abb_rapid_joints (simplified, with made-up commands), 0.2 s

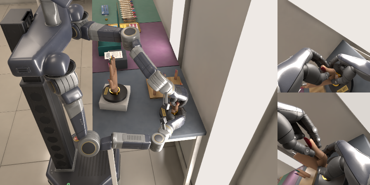R joints 49 32 -60 62 121 -53 -12, 573 -105 82, -3 100 -6, 100 3 0, 22, tips 15 28 124, 25 64 126, 6 66 124, -10 43 56, -22 41 51. L joints -28 90 -99 37 56 -86 65, 578 -135 141, -1 32 -95, -100 -5 0, 8, tips 14 -33 125, 24 -56 126, 6 -56 125, -11 -43 56, -22 -42 51. Torso joints 553. Base. Camera 370 -1003 1046, 2 73 -69, 100 -2 0
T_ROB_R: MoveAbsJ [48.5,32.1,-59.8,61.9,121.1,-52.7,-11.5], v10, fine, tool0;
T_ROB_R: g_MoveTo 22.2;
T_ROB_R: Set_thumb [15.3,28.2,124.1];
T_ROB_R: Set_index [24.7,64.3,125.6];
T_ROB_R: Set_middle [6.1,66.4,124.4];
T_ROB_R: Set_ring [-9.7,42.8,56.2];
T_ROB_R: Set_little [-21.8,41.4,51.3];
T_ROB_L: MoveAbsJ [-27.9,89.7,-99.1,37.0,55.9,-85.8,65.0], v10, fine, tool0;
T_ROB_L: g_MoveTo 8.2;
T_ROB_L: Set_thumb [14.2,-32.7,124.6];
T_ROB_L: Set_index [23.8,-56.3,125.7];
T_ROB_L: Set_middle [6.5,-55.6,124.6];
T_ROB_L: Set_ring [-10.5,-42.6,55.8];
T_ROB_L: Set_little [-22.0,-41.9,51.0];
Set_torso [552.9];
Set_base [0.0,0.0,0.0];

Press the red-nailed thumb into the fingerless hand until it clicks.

T_ROB_R: MoveAbsJ [48.3,32.2,-59.6,61.7,121.3,-52.8,-11.7], v10, fine, tool0;
T_ROB_R: g_MoveTo 7.4;
T_ROB_R: Set_thumb [16.7,53.9,115.2];
T_ROB_R: Set_index [21.7,48.3,120.5];
T_ROB_R: Set_middle [5.9,54.9,120.0];
T_ROB_R: Set_ring [-9.8,43.1,56.1];
T_ROB_R: Set_little [-21.2,40.9,51.7];
T_ROB_L: MoveAbsJ [-27.9,88.1,-99.3,36.2,55.7,-84.6,65.3], v60, fine, tool0;
T_ROB_L: g_MoveTo 0.0;
T_ROB_L: Set_thumb [17.8,-56.9,115.6];
T_ROB_L: Set_index [21.0,-43.6,120.8];
T_ROB_L: Set_middle [5.5,-45.6,119.6];
T_ROB_L: Set_ring [-10.8,-42.9,55.6];
T_ROB_L: Set_little [-21.3,-41.1,51.8];
Set_torso [552.1];
